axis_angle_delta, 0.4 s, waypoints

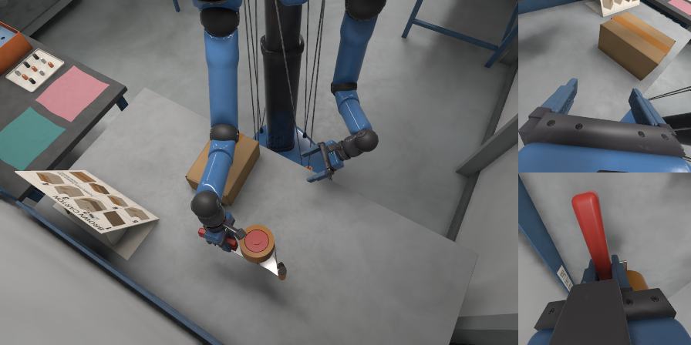R 667 -276 212, 26 13 -96, -88 45 -17, 26. L 412 25 176, 3 -81 -59, -100 -4 0, 94. Base. Camera 922 -154 1239, -43 0 -90, 10 99 -5

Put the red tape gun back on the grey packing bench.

right position: -0.2 0.0 0.2; rotation: -0.09 -1.00 0.01 0.6; gripper: 0.0
left position: -0.1 0.0 0.0; rotation: 0.48 0.36 -0.80 0.6
base: 0.7 0.2 0.2
